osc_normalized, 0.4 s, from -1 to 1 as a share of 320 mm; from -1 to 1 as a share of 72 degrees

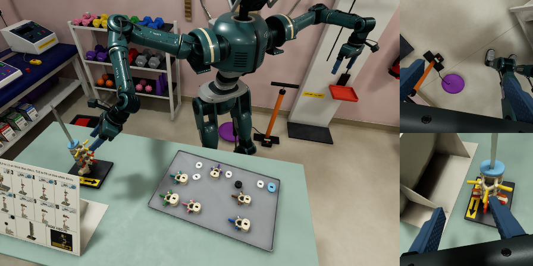R 161 -723 251, -17 -71 -68, -97 24 0, 61. L 294 469 313, 1 0 -100, 0 -100 0, 110. Base. Camera 820 -665 840, -61 36 -70, 49 87 2

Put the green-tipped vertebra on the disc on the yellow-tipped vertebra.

[0.137, 0.095, -0.057, -0.007, -0.002, 0.337, -0.10, 0.000, 0.000, 0.000, 0.000, 0.000, 0.000, -1.00, 0.000, 0.000, 0.000]
